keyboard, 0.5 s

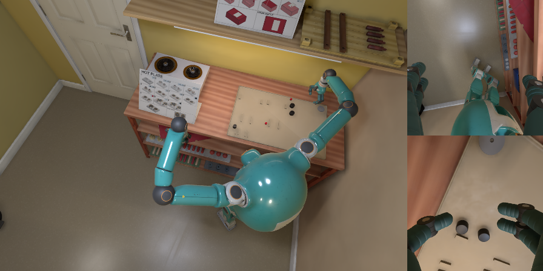R 814 1321 1001, 0 100 -1, 29 -1 -96, 56, tips 0 -37 135, 12 36 136, -12 36 136. L -76 1121 515, 0 100 0, 52 0 85, 126, tips 0 75 145, 12 -74 147, -12 -74 147. Base. Camera 2313, 3 89 46, 100 -3 0

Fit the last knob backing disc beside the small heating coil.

R> d104 f34 s9 i1 e1 x1
